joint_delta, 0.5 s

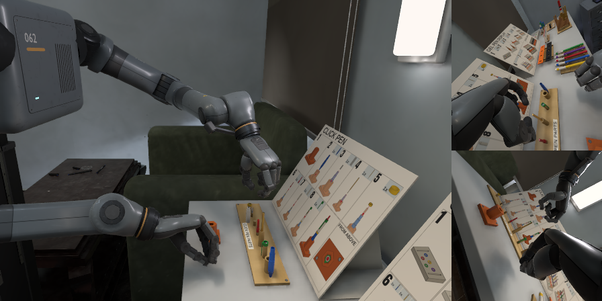R joints -26 11 -30 111 -33 -21 9, 468 -120 52, 55 -14 -82, 75 52 41, 0, tips 17 41 124, 24 52 125, 6 51 124, -13 51 121. L joints 49 41 -61 101 52 -52 17, 583 -1 149, 0 -1 -100, -64 77 -1, 12, tips 17 -26 107, 26 -66 109, 6 -44 75, -13 -40 67. Torso joints 668. Base. Camera 503 -678 466, 0 95 -30, 100 1 3

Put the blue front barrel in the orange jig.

R501501500500501500500500t501502498i500498499m500499499r499501500 L508470491471489502504500t500500500i500501499m500500499r500501499 B500500500
